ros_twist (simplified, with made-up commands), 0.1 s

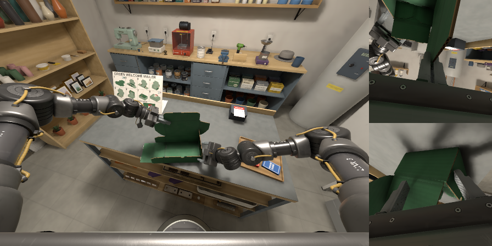R 491 -99 78, 56 43 -70, -83 27 -49, 86. L 602 90 205, 3 -85 -52, 100 3 2, 3. Base. Head 0 47. Camera 129 0 703, 68 0 -73, 0 -100 0

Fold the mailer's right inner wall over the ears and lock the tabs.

right_twist: {linear: {x: 0.002, y: 0.084, z: 0.013}, angular: {x: -0.11, y: 0.02, z: 0.00}}
right_gripper: {position: 0.085}
left_twist: {linear: {x: 0.000, y: 0.000, z: 0.000}, angular: {x: 0.00, y: 0.00, z: 0.00}}
left_gripper: {position: 0.000}
cmd_vel: {linear: {x: 0.000, y: 0.000}, angular: {z: 0.00}}
head: {pan: 0.00, tilt: 0.00}
